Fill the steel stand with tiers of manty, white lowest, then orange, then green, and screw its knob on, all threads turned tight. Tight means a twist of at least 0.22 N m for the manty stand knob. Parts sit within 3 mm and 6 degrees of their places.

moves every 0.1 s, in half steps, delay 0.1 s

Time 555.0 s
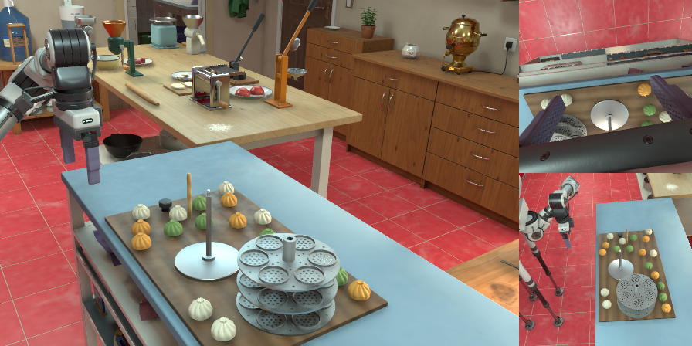C523 R421599483500600501437500577110e375574553

hold
R500494500
R500482500e500482500
R500466500e500464500
R500454500e500454500
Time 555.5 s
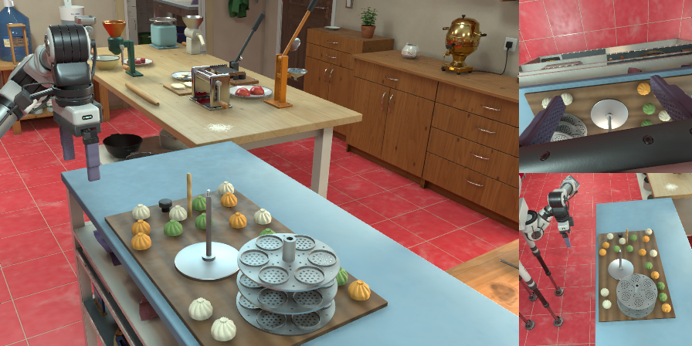C523 R421596483500600501437500577110e375573553

R500446500e499452497
R500448500e499454497
R500456500e500458500
R500460500e502460501
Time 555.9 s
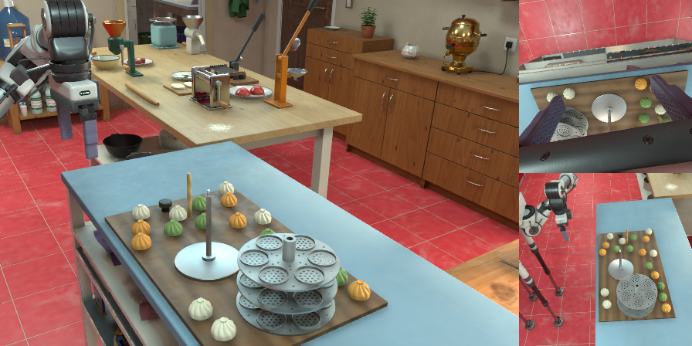C523 R421586483500600501437500577110e374563552

R500460500e500458500
R500462500e500460500
R500472500e501464503
Re500480504
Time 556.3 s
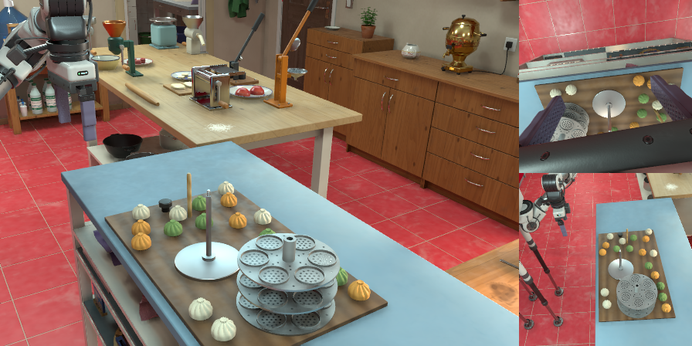C523 R421577483500600501437500577110e374555552

hold
hold
hold
hold
hold
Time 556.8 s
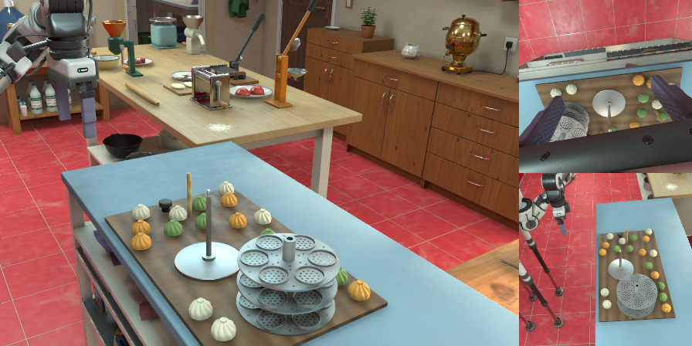C523 R421577483500600501437500577110e374552553

B502496500
B504490500
B507483500
B510477500
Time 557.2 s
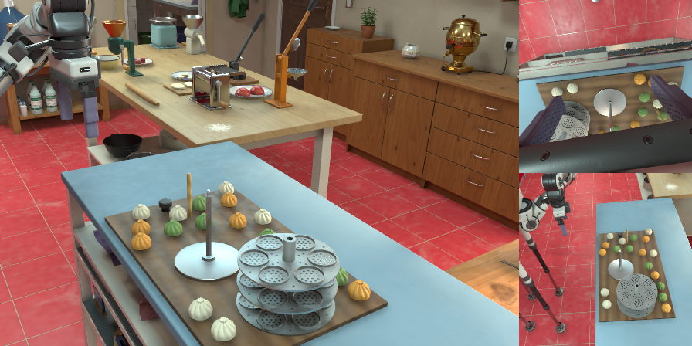C523 R423577482500600501437500577110e376552552

B513472500
B514467499
B516463499
B517460500
